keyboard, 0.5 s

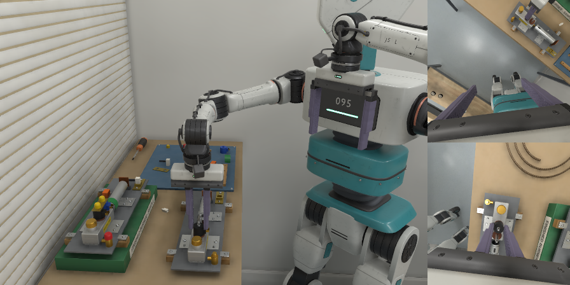R -42 578 869, 0 100 0, -100 0 7, 28. L 303 340 891, 0 100 0, -65 0 76, 128. Base. Camera 664, 0 37 93, 100 0 0

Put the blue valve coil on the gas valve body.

R> z16
